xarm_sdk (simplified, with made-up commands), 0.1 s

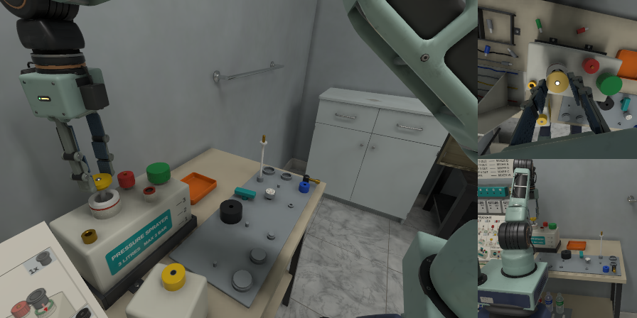R 638 132 994, 0 -1 -100, 42 -91 1, 44. Base. Camera 224 315 1232, 44 -76 -47, -86 -51 3
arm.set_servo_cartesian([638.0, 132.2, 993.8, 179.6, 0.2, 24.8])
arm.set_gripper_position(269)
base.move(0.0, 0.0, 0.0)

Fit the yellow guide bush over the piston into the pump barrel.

arm.set_servo_cartesian([638.0, 132.2, 976.8, 179.7, 0.2, 24.8])
arm.set_gripper_position(230)
base.move(-0.1, -0.1, 0.0)
